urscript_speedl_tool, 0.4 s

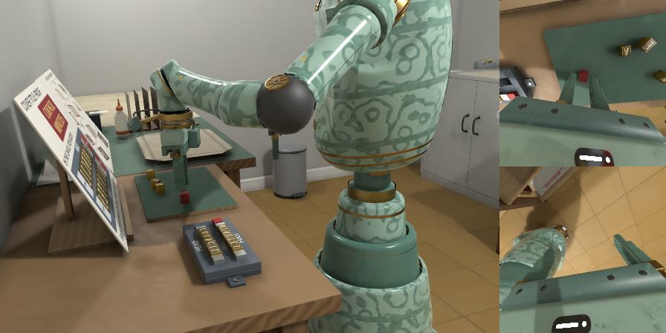R 75 436 1592, 0 100 -1, 4 1 100, 110. L -158 305 903, 0 100 -1, 2 1 100, 26. Base. Camera 1181, -1 29 96, 100 5 0

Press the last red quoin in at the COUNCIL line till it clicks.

speedl(in_tool([0.000, 0.000, 0.000, 0.00, 0.00, 0.00]), a=5) # right
rq_move(0) # right
speedl(in_tool([0.002, 0.004, 0.002, 0.00, -0.02, -0.06]), a=5) # left
rq_move(195) # left
set_base([0.000, 0.000, 0.000])
